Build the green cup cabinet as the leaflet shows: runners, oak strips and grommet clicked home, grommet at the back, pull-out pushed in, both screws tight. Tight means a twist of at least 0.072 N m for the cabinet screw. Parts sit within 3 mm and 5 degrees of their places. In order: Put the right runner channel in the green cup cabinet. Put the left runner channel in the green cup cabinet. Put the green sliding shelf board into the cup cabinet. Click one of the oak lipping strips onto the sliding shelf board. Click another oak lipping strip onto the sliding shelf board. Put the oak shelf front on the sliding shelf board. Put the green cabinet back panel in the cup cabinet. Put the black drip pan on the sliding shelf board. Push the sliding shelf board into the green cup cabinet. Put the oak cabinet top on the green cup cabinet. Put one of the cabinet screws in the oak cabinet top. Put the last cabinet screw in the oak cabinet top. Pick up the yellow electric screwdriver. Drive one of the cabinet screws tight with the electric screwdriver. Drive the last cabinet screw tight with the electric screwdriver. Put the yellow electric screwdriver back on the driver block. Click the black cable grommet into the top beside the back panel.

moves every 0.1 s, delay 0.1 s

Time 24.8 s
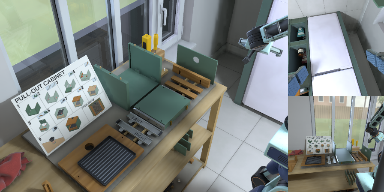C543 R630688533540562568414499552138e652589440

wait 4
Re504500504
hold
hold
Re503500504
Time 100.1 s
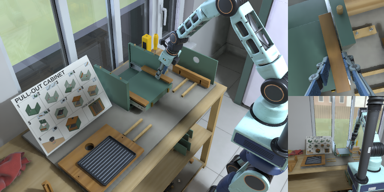C543 R520747564474594523564499577033e576617502

R500505500
R500503500
hold
hold
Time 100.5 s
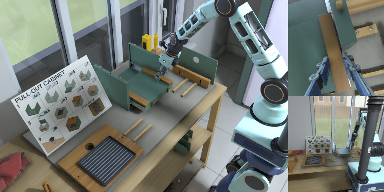C543 R520749564474594523564499577033e576618503

R500500500500500500510
R500500500500500500508
hold
hold
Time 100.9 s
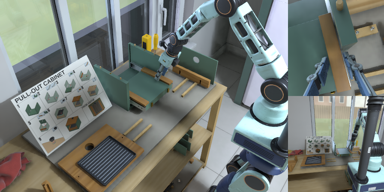C543 R520749564474594523564499577043e576618503

R500499500
R500492500
R500486500
R500488500
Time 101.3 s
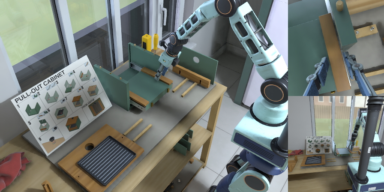C543 R520748564474594523564499577041e576617503

R500495500499500499468
R498499501
R497501500500500500500
R497501500
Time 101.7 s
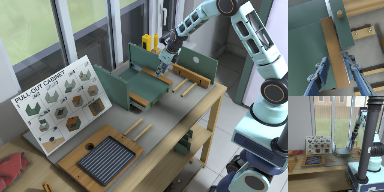C543 R520744564475594523564499577033e577616501

R497502501
R494503504
R492505506
R495509504
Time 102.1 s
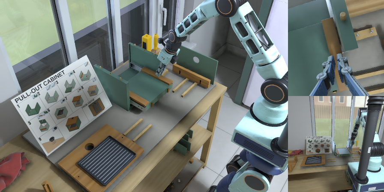C543 R518745565474594523564499577008e575617502

R498511502
R500513500
R501518500
R501518500
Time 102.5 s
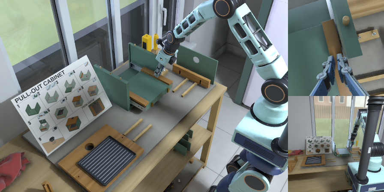C543 R516747566474594523564499577008e574619503

hold
hold
R501512500
R501506500
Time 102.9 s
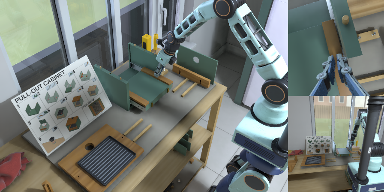C543 R516747566473593523564499577008e574619504

R501501499
R502495499
R507493496
R511493493500500500533
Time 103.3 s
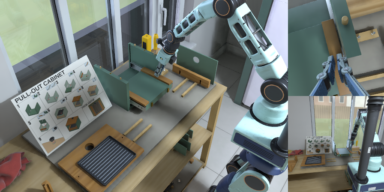C543 R517746566474594523564499577008e574619503

R509496495
R504499498
R500501500
hold
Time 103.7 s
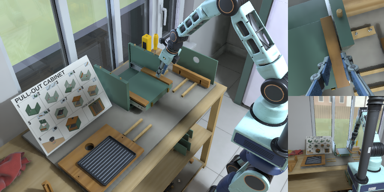C543 R520745564474594523564499577035e577616502

hold
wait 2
R500502500
R500505500
R500507500
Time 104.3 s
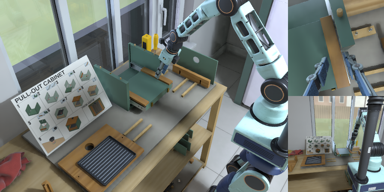C543 R520745564474594523564499577041e577616502

R500509500
R500509500
R500505500
hold
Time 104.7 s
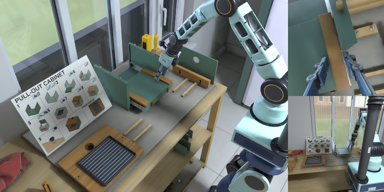C543 R520749564474594523564499577041e576618504

R500500500500500500490
hold
hold
hold
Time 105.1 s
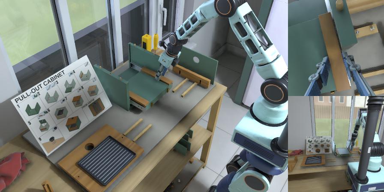C543 R520749564474594523564499577034e576618504

hold
hold
hold
R500498500
R500496500
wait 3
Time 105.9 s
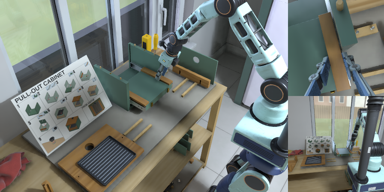C543 R520749564475594522564499577034e576618503

hold
R500497500500500501511
hold
R501499499500500500500
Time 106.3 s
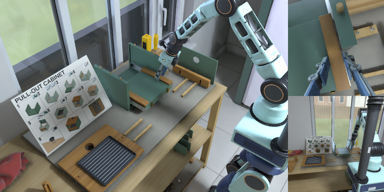C543 R519748565474594522564499577040e576618504

hold
hold
hold
hold
R503496498
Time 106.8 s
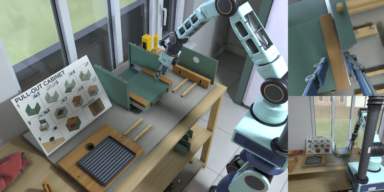C543 R520748564474594522564499577045e576617503

R506491496
R514482492
R523477490500500500487
R535479493
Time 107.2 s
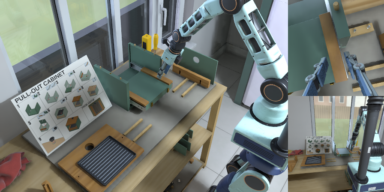C543 R524742562474594523564499577045e579614501

R543485501
R548494512
R550502520
R549508524499501500500
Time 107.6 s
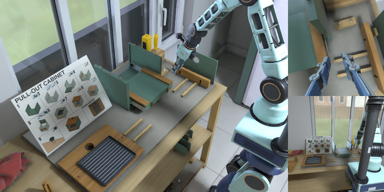C543 R543737564474594523564499577032e593606500

R547511526
R541515525
R534518524500500501500
R523516517
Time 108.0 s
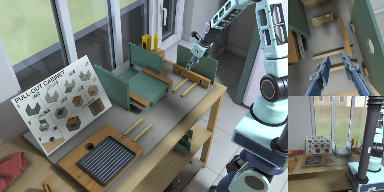C543 R562743575474594522565500576032e605608510

R514511511
R506505505
hold
hold
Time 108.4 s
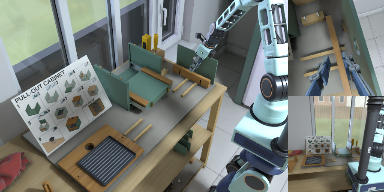C543 R568747579473594522564500577032e611612516

R500500500
hold
R502500498 B502500500
R504500496 B505500499
R506500494 B509500499
R507500493 B512501499
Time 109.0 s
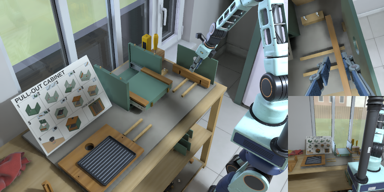C543 R568747579474594523565500576032e611611517

R508500492 B513501499
R508500492 B512501498
R508500493 B511500498
R506500495500499500500 B509500499
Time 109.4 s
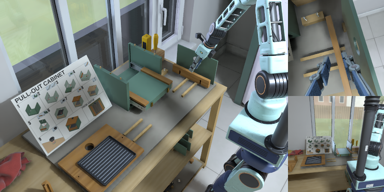C543 R568747579474594523565500576032e610610518

R504500497 B506500500
R502500498
hold
hold
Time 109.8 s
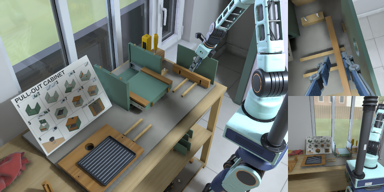C543 R568747579474594523564500577032e610609520

hold
R500501500
R499505502
R498511503
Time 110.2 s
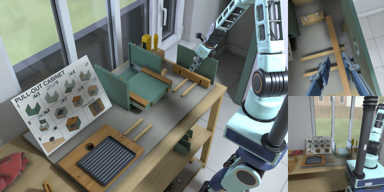C543 R568747579474594522564500576032e610609520

R498517505500501499500
R497520506
R497517505
R497512504
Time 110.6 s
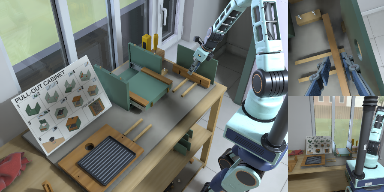C543 R567755581475594522565500576032e608614525

hold
R499502500
R500500500
hold
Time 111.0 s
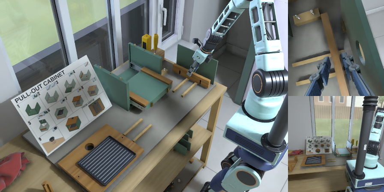C543 R566757582475594523565499576032e607616527

hold
hold
R500500500500500500468
hold
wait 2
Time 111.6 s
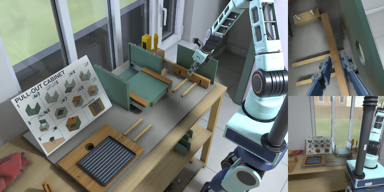C543 R566757582475594523565499576019e607616527

hold
hold
hold
hold
R500496498
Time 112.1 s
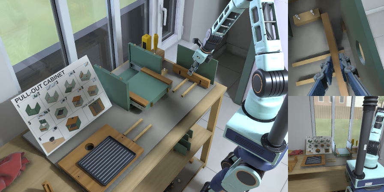C543 R566757582475594523565499576017e607616527

R500491496500501500500
R498485492502505500500
R494483489505511501500
R489487488508518501500
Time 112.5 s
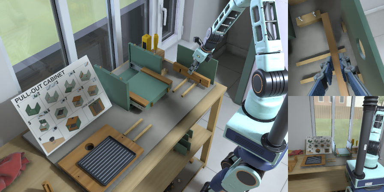C543 R565753580475593526569498572017e606613524

R487492488509524501500
R484495488510527502500
R484495487511528502500e451499472
R485495486511528502500
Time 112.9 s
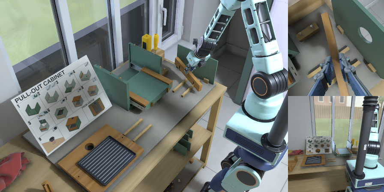C543 R559749574485587546590493542017e592608513

R486495483510528502500
R486492473507528504500
R486490461502527507500
R485488451498526509500
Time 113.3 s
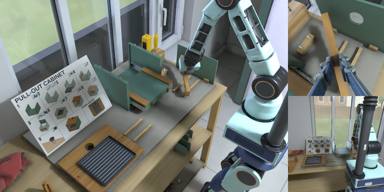C543 R553746564503580560600496501017e574609500

R482487447495526510500e505488479
R473489451492525508500e505493490
R463492457489524506500e499501500
R453496463487523504500e491509510
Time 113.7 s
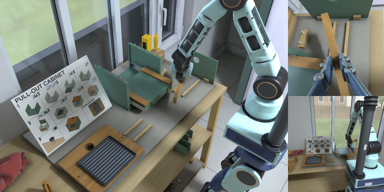C543 R544741543514586550592507462017e574604490

R450498469487520502500
R453500478489515501500
R459501487492510502500
R472502496496505502500
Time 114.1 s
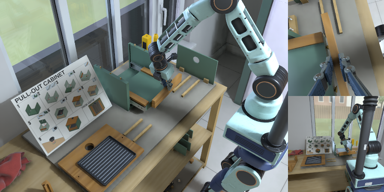C543 R524740531523593529578500438017e568610495

R484502502
R493502503500500501500
hold
hold
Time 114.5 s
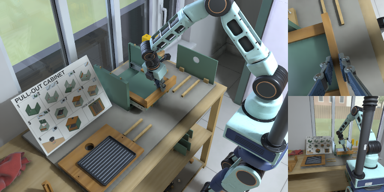C543 R518741530523594526577499436017e564615498

R500499500
hold
R501500499
R501501498499499500500
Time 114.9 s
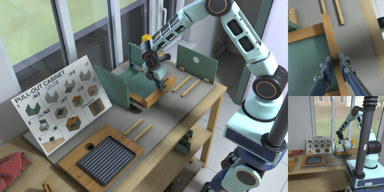C543 R518741530523594527577500436017e564614498

R500500499
R499500501
R499502501
R499505501
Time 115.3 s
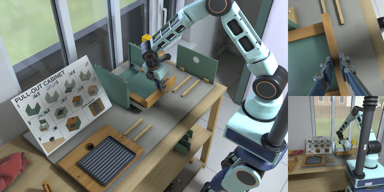C543 R518741530522594526577499436017e564614498

R499505501
R499505500
hold
R500501500500500501500
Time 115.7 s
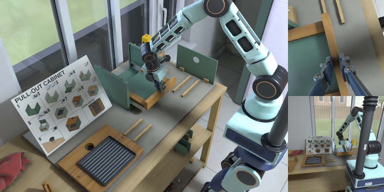C543 R518744531523594526577499436017e563616499

hold
hold
R500503500
R500507500
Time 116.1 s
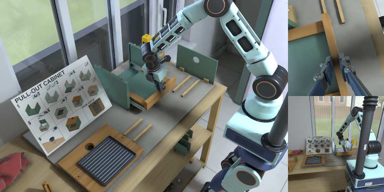C543 R518744531522594526577500436017e563616499

R500511500
R500512500
R500509500
R500506500
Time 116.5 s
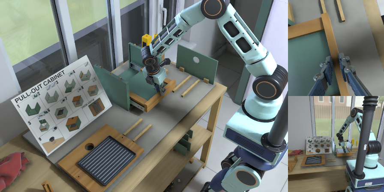C543 R518749531522594526577499436017e561618500

hold
hold
hold
R500500500500500500511
hold
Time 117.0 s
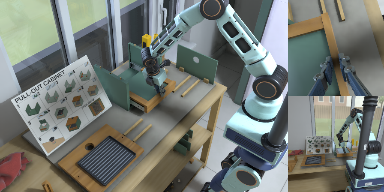C543 R518750531522594526577500436017e560619500

hold
hold
hold
hold
R500495499
